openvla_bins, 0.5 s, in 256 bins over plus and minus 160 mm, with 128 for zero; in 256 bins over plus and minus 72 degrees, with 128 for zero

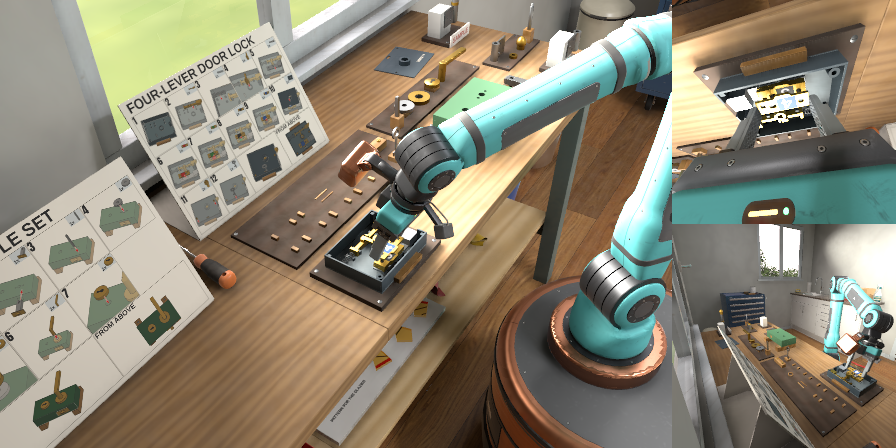R 94 31 1219, -22 59 78, -59 56 -59, 67. Camera 1737, -5 -75 -65

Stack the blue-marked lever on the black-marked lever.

129 135 133 128 128 129 132
